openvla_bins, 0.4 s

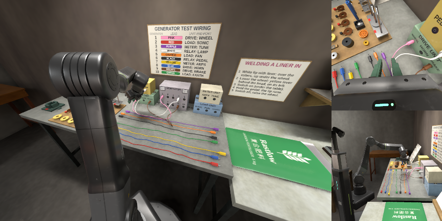R -242 -69 778, -48 43 77, 63 -44 64, 26. Base. Head -42 34. Camera 500, 0 -82 -57

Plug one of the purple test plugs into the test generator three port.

105 151 151 128 109 114 59 128 128 128 128 128
